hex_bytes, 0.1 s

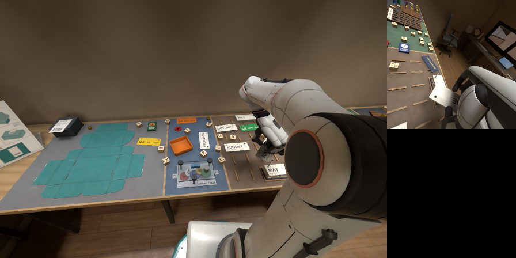R 336 521 409, 0 100 2, 76 1 -65, 29, tips 23 32 156, 23 102 158, 9 64 89, -14 61 79, -31 59 72. Base. Camera 1433, 0 69 72, 100 0 0

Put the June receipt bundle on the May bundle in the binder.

7B68BA7FB7F58079B6E5C800800800800800800800800800800800800800800800800800800
